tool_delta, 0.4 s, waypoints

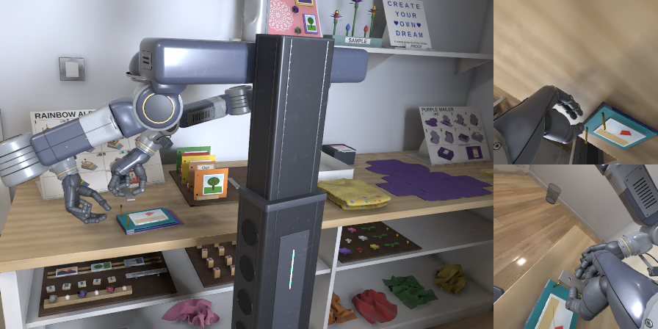R -306 455 1061, 2 100 -3, -87 0 -49, 9, tips 18 30 107, 18 62 108, 6 45 65, -10 42 58, -22 41 53. L -377 506 1064, 90 43 1, 40 -87 29, 11, tips 14 -34 124, 23 -59 125, 6 -61 126, -10 -41 61, -22 -39 55. Base. Camera 556, 2 30 95, 100 -6 0

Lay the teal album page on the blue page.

R499512522499500497491t500503498i500495498m500500500r500500500l501499500 L500506460500500500499t500500500i500501500m500500500r500502504l501500502 B500500500
